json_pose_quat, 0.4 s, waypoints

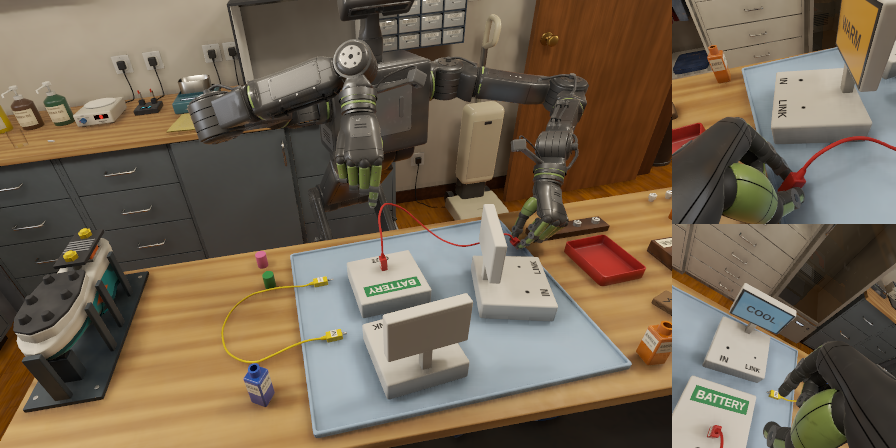R 488 -196 239, 0 1 -100, 93 -37 0, 17, tips 15 24 124, 15 69 126, 7 43 74, -10 40 66, -22 39 60. L 511 137 35, -8 -50 -86, -99 16 0, 3, tips 18 -33 125, 16 -57 126, 6 -45 63, -10 -43 56, -22 -42 51. Base. Camera 1064 -431 612, -79 22 -57, 33 94 -9
{"right": {"position": [0.488, -0.196, 0.239], "rotation": [0.003, -0.827, -0.562, -0.002], "gripper": 0.017, "thumb": [0.015, 0.024, 0.124], "index": [0.015, 0.069, 0.126], "middle": [0.007, 0.043, 0.074], "ring": [-0.010, 0.040, 0.066], "little": [-0.022, 0.039, 0.060]}, "left": {"position": [0.511, 0.137, 0.035], "rotation": [0.202, 0.626, -0.734, 0.170], "gripper": 0.003, "thumb": [0.018, -0.033, 0.125], "index": [0.016, -0.057, 0.126], "middle": [0.006, -0.045, 0.063], "ring": [-0.010, -0.043, 0.056], "little": [-0.022, -0.042, 0.051]}, "base": [0.000, 0.000, 0.000]}

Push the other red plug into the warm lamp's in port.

{"right": {"position": [0.488, -0.195, 0.239], "rotation": [0.005, -0.826, -0.564, -0.003], "gripper": 0.016, "middle": [0.007, 0.043, 0.073]}, "left": {"position": [0.512, 0.144, 0.036], "rotation": [0.163, 0.633, -0.745, 0.136], "gripper": 0.000, "thumb": [0.017, -0.042, 0.122], "index": [0.017, -0.048, 0.123], "ring": [-0.010, -0.043, 0.057], "little": [-0.021, -0.041, 0.051]}, "base": [-0.001, 0.001, 0.001]}
